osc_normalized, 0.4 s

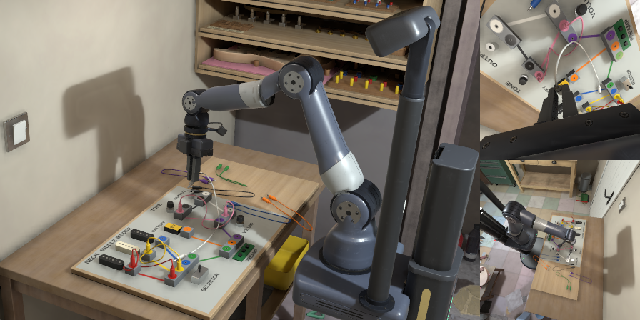R 546 17 172, -6 19 -98, -92 36 13, 10. Base. Camera -272 1505 1035, 37 -82 -43, -90 -43 5

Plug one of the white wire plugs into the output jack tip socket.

[0.108, -0.367, -0.001, -0.541, 0.257, -0.053, 1.00, 0.000, 0.000, 0.000]
